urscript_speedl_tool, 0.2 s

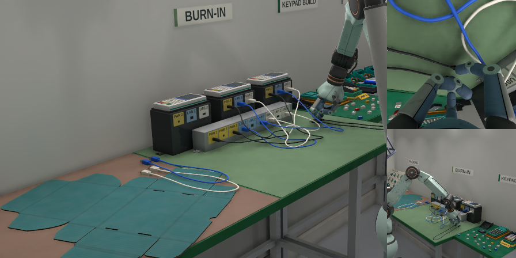R 446 520 1874, -26 94 21, -80 -33 49, 24, tips 0 27 101, 14 8 133, -14 8 133. Base. Camera 1338, -2 27 96, 100 6 0

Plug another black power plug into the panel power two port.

speedl(in_tool([0.009, -0.017, 0.038, -0.02, -0.02, -0.02]), a=5)
rq_move(212)
set_thumb([0.000, -0.001, -0.007])
set_index([0.000, 0.000, 0.000])
set_middle([0.000, 0.000, 0.000])
set_base([0.000, 0.000, 0.00])
